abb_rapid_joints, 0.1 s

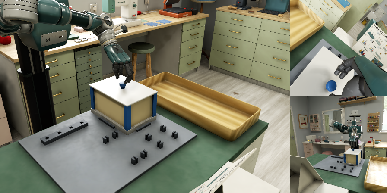R joints 111 17 -110 113 66 -78 107, 499 59 194, 0 -1 -100, 100 -10 0, 43, tips 15 17 125, 24 75 126, 6 75 126, -10 41 59, -22 39 54. Torso joints 718. Base. Camera 1194 -665 650, -55 69 -47, 77 63 3
MoveAbsJ [110.8,16.5,-110.2,113.0,65.8,-78.3,106.6], vmax, fine, tool0;
g_MoveTo 43.1;
Set_thumb [14.5,17.0,124.7];
Set_index [24.1,75.0,125.7];
Set_middle [5.6,75.1,125.6];
Set_ring [-9.8,40.8,59.0];
Set_little [-21.6,39.3,54.3];
Set_torso [717.6];
Set_base [0.0,0.0,0.0];

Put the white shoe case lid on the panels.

MoveAbsJ [116.9,19.1,-107.1,117.6,72.3,-80.8,106.0], vmax, fine, tool0;
g_MoveTo 59.8;
Set_thumb [14.5,8.7,124.7];
Set_index [23.6,84.5,125.6];
Set_middle [6.1,84.0,125.5];
Set_ring [-9.8,40.4,63.5];
Set_little [-20.9,39.0,56.0];
